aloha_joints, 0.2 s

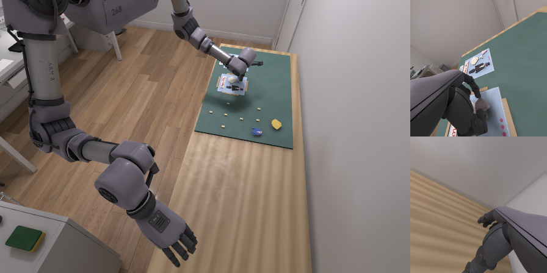R joints 1 26 110 22 -73 9, 487 -386 1040, 0 0 -100, 100 0 0, 96, tips 15 -12 123, 26 105 124, 5 106 125, -16 106 122, -40 102 103. L joints -11 21 83 -6 -96 131, 248 515 853, 1 -1 -100, 65 -76 1, 13, tips 15 -26 109, 22 -63 110, 5 -44 64, -12 -42 57, -28 -39 52. Torso joints 720. Base. Camera 627 -488 1654, -31 53 -79, 84 53 3
[-0.186, 0.368, 1.441, -0.113, -1.669, 2.286, 0.13, 0.015, -0.026, 0.109, 0.022, -0.063, 0.110, 0.005, -0.044, 0.064, -0.012, -0.042, 0.057, -0.028, -0.039, 0.052, 0.015, 0.453, 1.926, 0.379, -1.266, 0.160, 1.00, 0.015, -0.012, 0.123, 0.026, 0.105, 0.124, 0.005, 0.106, 0.125, -0.016, 0.106, 0.122, -0.040, 0.102, 0.103, 0.720, 0.000, 0.000, 0.000]

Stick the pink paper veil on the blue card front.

[-0.056, 0.417, 1.278, 0.067, -1.777, 2.516, 0.00, 0.016, -0.030, 0.107, 0.022, -0.060, 0.108, 0.005, -0.045, 0.064, -0.011, -0.041, 0.058, -0.027, -0.039, 0.052, 0.015, 0.454, 1.926, 0.380, -1.266, 0.160, 1.00, 0.015, -0.012, 0.123, 0.026, 0.105, 0.124, 0.005, 0.106, 0.125, -0.016, 0.106, 0.122, -0.040, 0.102, 0.103, 0.720, 0.000, 0.000, 0.000]
